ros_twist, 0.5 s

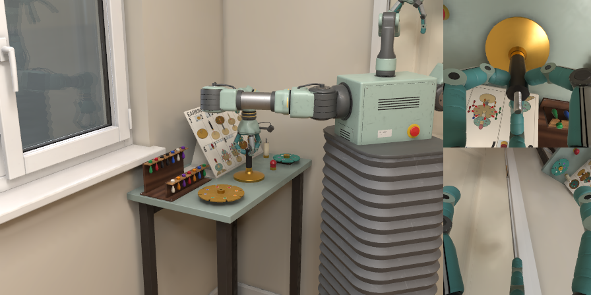R 206 -160 616, 42 0 -91, 65 70 30, 142, tips 0 -82 147, 71 41 147, -71 41 147. L 425 348 98, 0 0 -100, -100 5 0, 21, tips 0 19 131, 15 -9 132, -16 -9 132. Base. Camera -1546 959 729, 93 -23 -28, -25 -97 -2

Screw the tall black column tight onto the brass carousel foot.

right_twist: {linear: {x: 0.000, y: 0.001, z: 0.000}, angular: {x: 0.00, y: 0.00, z: 0.00}}
right_gripper: {position: 0.142}
right_thumb: {thumb_x: 0.000, thumb_y: 0.000, thumb_z: 0.000}
right_index: {index_x: 0.000, index_y: 0.000, index_z: 0.000}
right_middle: {middle_x: 0.000, middle_y: 0.000, middle_z: 0.000}
left_twist: {linear: {x: 0.001, y: -0.003, z: -0.002}, angular: {x: -0.01, y: 0.00, z: -0.38}}
left_gripper: {position: 0.005}
left_thumb: {thumb_x: 0.000, thumb_y: 0.000, thumb_z: 0.000}
left_index: {index_x: 0.000, index_y: 0.000, index_z: 0.000}
left_middle: {middle_x: 0.000, middle_y: 0.000, middle_z: 0.000}
cmd_vel: {linear: {x: 0.000, y: 0.000}, angular: {z: 0.000}}
